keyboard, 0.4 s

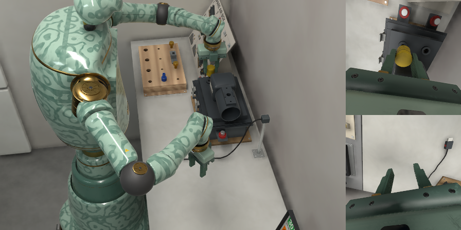R 75 1216 928, 1 100 -1, -61 1 79, 46. L 147 1189 1418, 0 100 0, 99 0 12, 34. Base. Camera 1397, -1 72 70, 100 1 0

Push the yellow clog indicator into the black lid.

L> a1 f17 j1 x10
